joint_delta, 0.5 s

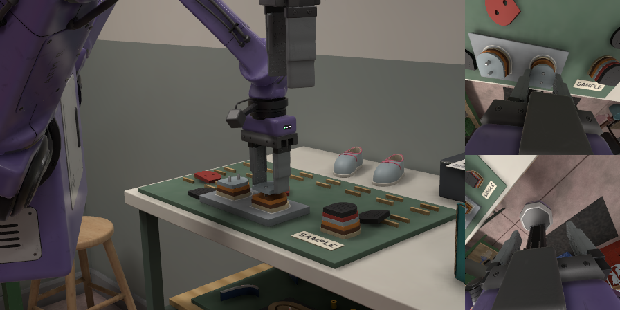R joints 153 41 62 105 96 120 -166, 393 -159 1178, 0 0 -100, 0 -100 0, 94. L joints 155 22 14 118 -22 -54 76, 442 229 931, 0 0 -100, 50 -86 0, 48. Torso joints 706. Camera 219 -910 1274, 13 96 -24, 99 -15 -4

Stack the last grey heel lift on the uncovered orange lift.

L484494497501488523497512
